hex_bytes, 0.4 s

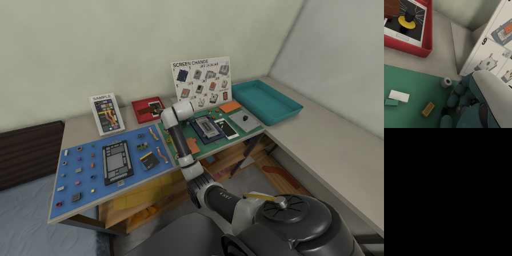R -27 525 508, 0 100 0, -1 0 100, 5, tips 17 32 106, 18 62 108, 6 43 74, -10 40 66, -22 39 60. Base. Head -32 40. Camera 522, 5 73 68, 100 -7 0

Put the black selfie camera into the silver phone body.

8017FD807800800800FFF7FC83A80C8027B9800800800800800800800800800800800800800800800
